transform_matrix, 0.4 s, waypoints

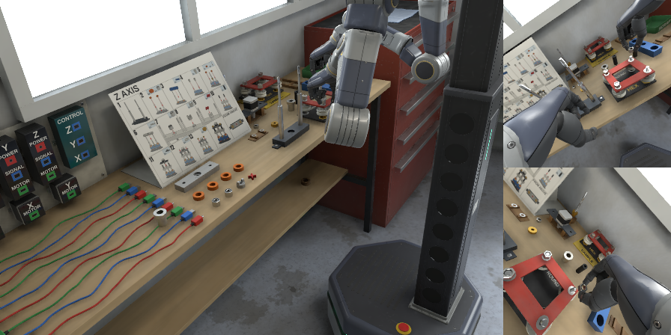R 445 -180 112, 1 0 -100, 95 30 1, 5, tips 16 32 124, 16 59 125, 6 45 63, -10 42 56, -22 41 51. L 292 46 132, -1 -18 -98, -100 4 0, 18, tips 15 -24 124, 15 -70 126, 6 -44 74, -10 -40 66, -21 -39 59. Base. Camera -366 1196 698, 56 -65 -51, -79 -61 -8
right matrix: -0.301 0.953 0.008 0.445 0.953 0.301 -0.003 -0.180 -0.005 0.006 -1.000 0.112; gripper: 0.005; thumb: 0.016 0.032 0.124; index: 0.016 0.059 0.125; middle: 0.006 0.045 0.063; ring: -0.010 0.042 0.056; little: -0.022 0.041 0.051
left matrix: -0.042 -0.999 -0.010 0.292 -0.983 0.043 -0.176 0.046 0.177 0.002 -0.984 0.132; gripper: 0.018; thumb: 0.015 -0.024 0.124; index: 0.015 -0.070 0.126; middle: 0.006 -0.044 0.074; ring: -0.010 -0.040 0.066; little: -0.021 -0.039 0.059
base: 0.000 0.000 0.000

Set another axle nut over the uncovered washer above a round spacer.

right matrix: -0.302 0.953 0.005 0.442 0.953 0.302 0.000 -0.175 -0.001 0.005 -1.000 0.110; gripper: 0.000; thumb: 0.016 0.043 0.121; index: 0.018 0.050 0.122; ring: -0.010 0.042 0.057; little: -0.021 0.040 0.052
left matrix: -0.042 -0.999 -0.010 0.292 -0.984 0.043 -0.176 0.045 0.176 0.002 -0.984 0.132; index: 0.015 -0.069 0.126; middle: 0.006 -0.044 0.075
